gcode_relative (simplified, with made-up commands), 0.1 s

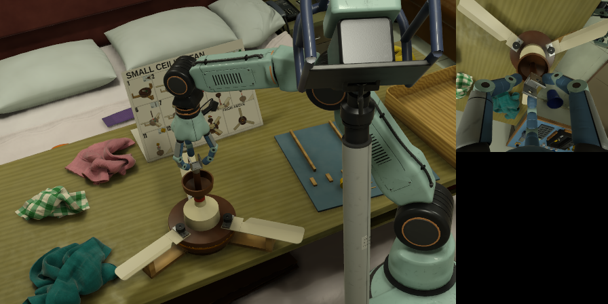R 399 378 282, 0 0 -100, -100 7 0, 40, tips 0 -28 146, 24 14 147, -24 14 146. Base. Camera -707 728 1290, 70 -28 -65, -42 -91 -6

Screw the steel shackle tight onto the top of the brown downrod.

G91 G1 X2.0 Y-0.1 Z0.1 A0.0 B0.0 C0.0 S29.5
M100 (thumb) 0.0 -1.6 -0.4
M100 (index) 0.9 0.9 -0.8
